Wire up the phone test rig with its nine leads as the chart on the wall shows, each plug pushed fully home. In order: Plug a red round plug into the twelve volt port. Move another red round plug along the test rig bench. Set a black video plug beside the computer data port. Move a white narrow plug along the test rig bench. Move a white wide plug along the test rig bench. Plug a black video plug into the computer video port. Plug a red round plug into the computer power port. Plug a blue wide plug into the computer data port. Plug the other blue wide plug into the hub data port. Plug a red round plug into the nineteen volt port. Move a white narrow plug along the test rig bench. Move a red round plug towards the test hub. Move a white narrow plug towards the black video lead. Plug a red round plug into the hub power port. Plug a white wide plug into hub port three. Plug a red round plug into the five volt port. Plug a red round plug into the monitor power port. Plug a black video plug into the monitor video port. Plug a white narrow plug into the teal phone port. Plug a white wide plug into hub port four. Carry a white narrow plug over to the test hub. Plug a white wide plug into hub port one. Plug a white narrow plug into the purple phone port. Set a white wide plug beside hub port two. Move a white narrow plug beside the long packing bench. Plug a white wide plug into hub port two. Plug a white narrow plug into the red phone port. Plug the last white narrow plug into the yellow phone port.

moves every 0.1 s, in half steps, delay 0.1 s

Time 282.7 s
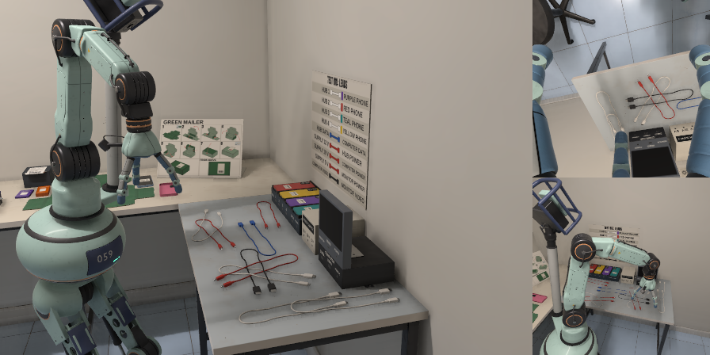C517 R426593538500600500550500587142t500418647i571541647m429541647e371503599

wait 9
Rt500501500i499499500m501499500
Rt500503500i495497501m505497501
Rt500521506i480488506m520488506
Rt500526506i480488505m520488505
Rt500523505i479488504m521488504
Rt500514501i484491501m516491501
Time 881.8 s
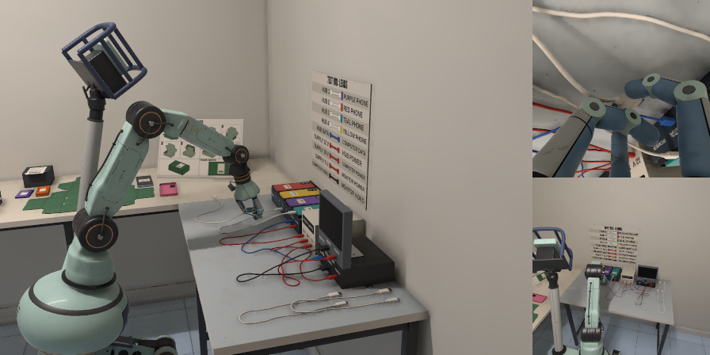C517 R490665663524597504595476519022t500528602i514505635m487505634e410565619

R504470501
R525462503500498500500
R548466505500496500500
R565480505500496500500
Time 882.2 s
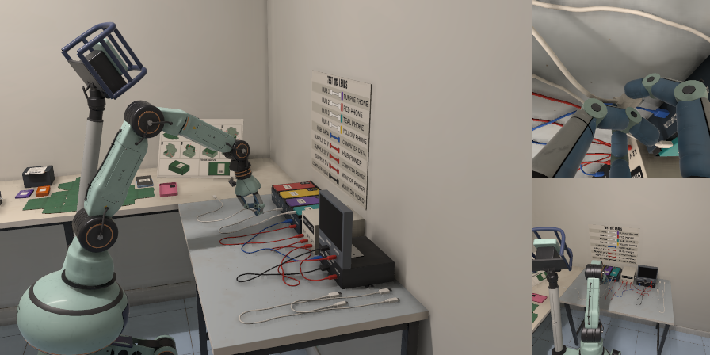C517 R492660663524597504595476520022t500528601i514505636m487504634e409565619

R568492504500494500500
R555498505
R536500504501498498500
R519500501501498498500
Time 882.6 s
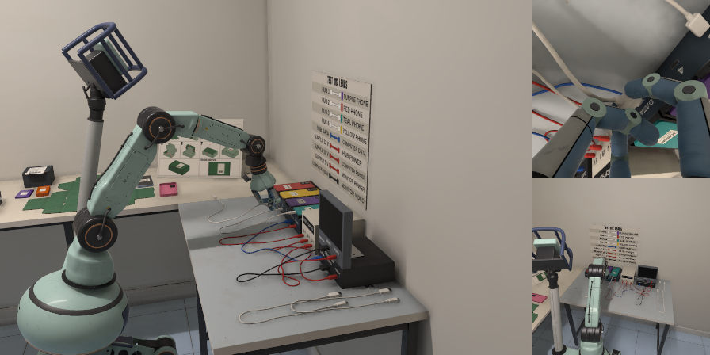C517 R506657664523597505594476523022t500528601i514505636m487504634e419571622

hold
hold
hold
R499508509498500496500
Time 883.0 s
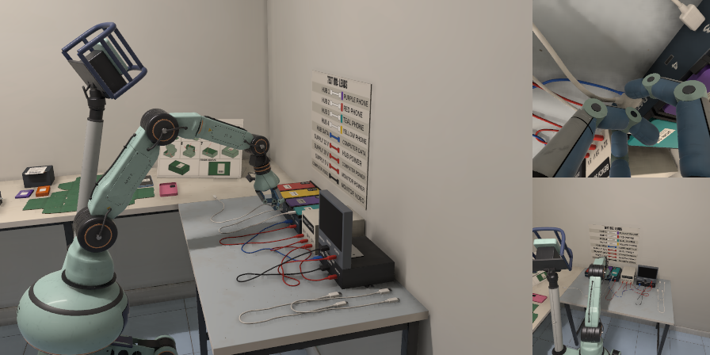C517 R507657664524597506594476524022t500528602i514505636m487504634e419571622

R498518520497500490500
R496530534496498482500
R494538543496496475500
R493542544495496472500
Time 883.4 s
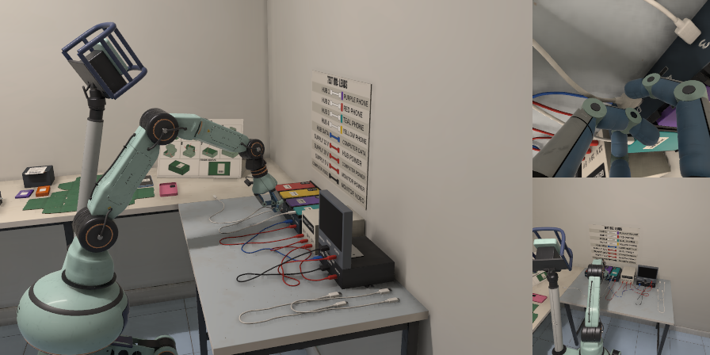C517 R507663671535593503590465526022t500528601i514505636m487504634e418571625

R495540541494496474500
R502534528497496480500
R508526513499496487500
R508512503
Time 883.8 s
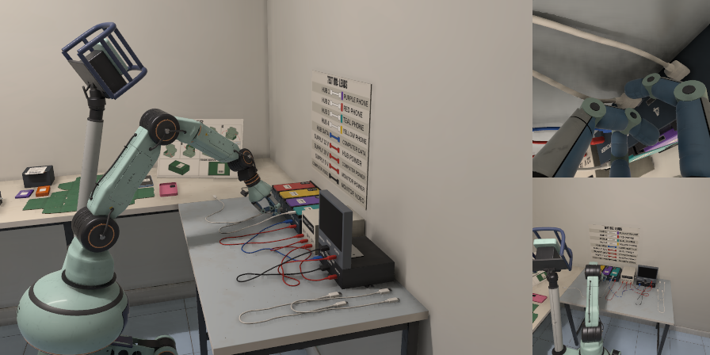C517 R508670677549587502583453530021t500528602i514505636m487504634e418573629

hold
hold
hold
R500502497513494492500
R500502497524488487500
